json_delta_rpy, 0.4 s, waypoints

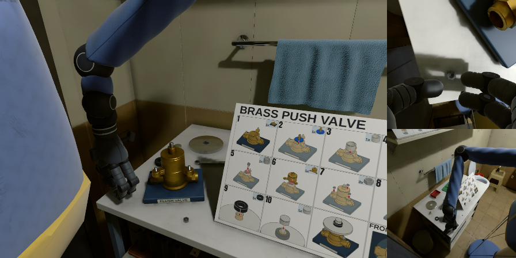R 520 155 826, -1 -1 -100, -34 -94 1, 21, tips 0 -23 159, 15 21 161, -15 21 160. Camera 69 -281 1276, 84 36 -42, 37 -93 -4

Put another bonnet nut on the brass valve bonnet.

{"arm": {"position": {"x": -0.2, "y": 1.9, "z": -23.4}, "rotation": {"roll": 0.2, "pitch": -0.2, "yaw": -6.4}, "thumb": {"thumb_x": 0.0, "thumb_y": -0.4, "thumb_z": 0.0}, "index": {"index_x": 0.0, "index_y": 0.1, "index_z": -0.1}, "middle": {"middle_x": 0.0, "middle_y": 0.2, "middle_z": 0.0}}}
